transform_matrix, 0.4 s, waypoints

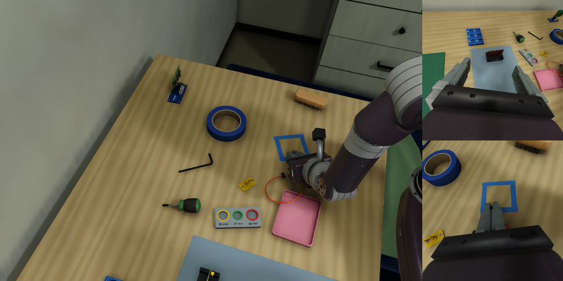R 357 -312 19, 27 -72 -64, -93 -36 2, 5. L 432 122 163, 74 -39 -55, -50 -86 -6, 94. Camera 518 262 835, 6 -59 -80, -99 -10 1
right matrix: 0.241 -0.933 0.266 0.357 -0.595 -0.359 -0.719 -0.312 0.767 0.015 -0.642 0.019; gripper: 0.005
left matrix: 0.454 -0.501 0.737 0.432 -0.319 -0.863 -0.391 0.122 0.832 -0.058 -0.551 0.163; gripper: 0.094

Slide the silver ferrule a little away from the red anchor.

right matrix: 0.185 -0.965 0.186 0.352 -0.646 -0.262 -0.717 -0.342 0.740 0.013 -0.672 0.020; gripper: 0.006
left matrix: 0.453 -0.501 0.737 0.432 -0.319 -0.863 -0.391 0.122 0.833 -0.058 -0.551 0.163
